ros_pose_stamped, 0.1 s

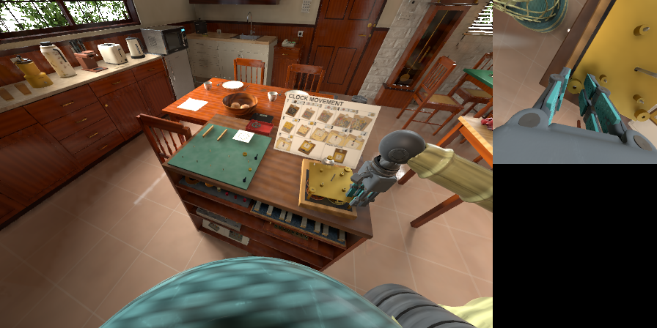R 407 -438 106, -1 0 -100, 98 -18 -1, 28. Base. Camera 131 -10 607, 70 -8 -71, -11 -99 0
pose: {position: {x: 0.4067, y: -0.4375, z: 0.1062}, orientation: {x: -0.768, y: -0.641, z: 0.003, w: 0.004}}
gripper: {position: 0.0275}
base: {forward: 0.0000, left: 0.0000, turn_left: 0.000}

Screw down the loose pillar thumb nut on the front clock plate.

pose: {position: {x: 0.4069, y: -0.4373, z: 0.1057}, orientation: {x: -0.721, y: -0.693, z: 0.003, w: 0.004}}
gripper: {position: 0.0347}
